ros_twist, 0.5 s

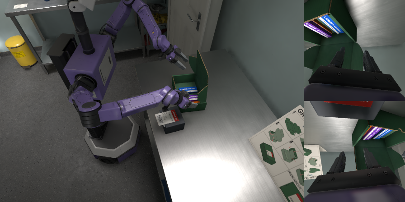R 649 -188 1047, 59 44 -68, -65 76 -7, 56. L 600 107 1044, 77 -9 -63, 19 98 10, 56. Base. Camera 567 -845 1891, -12 60 -80, 99 16 -2

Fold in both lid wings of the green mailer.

right_twist: {linear: {x: 0.010, y: 0.000, z: -0.003}, angular: {x: -0.01, y: 0.00, z: 0.07}}
right_gripper: {position: 0.056}
left_twist: {linear: {x: 0.005, y: 0.009, z: 0.004}, angular: {x: 0.00, y: 0.07, z: -0.15}}
left_gripper: {position: 0.056}
cmd_vel: {linear: {x: 0.000, y: 0.000}, angular: {z: 0.000}}
